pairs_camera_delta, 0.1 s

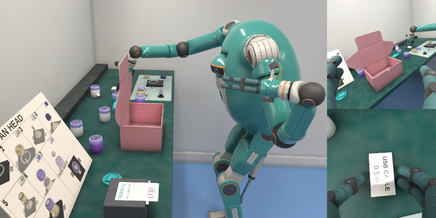R -259 -140 1775, -44 76 48, 17 -46 87, 56, tips 0 -38 145, 12 35 146, -12 35 146. L 236 -85 989, -81 -18 55, 56 -3 82, 126, tips 0 75 145, 12 -74 147, -12 -74 147. Base. Camera 607, 2 -92 -39

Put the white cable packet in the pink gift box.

R: position x=-5 y=+10 z=+5 rotation rx=+0.0 ry=-0.2 rz=+0.1 grip=+3 thumb thumb_x=+0 thumb_y=+0 thumb_z=+0 index index_x=+0 index_y=+2 index_z=+0 middle middle_x=+0 middle_y=+2 middle_z=+0 | L: position x=+0 y=+0 z=+0 | base forward=+0 left=+0 turn_left=+0.0
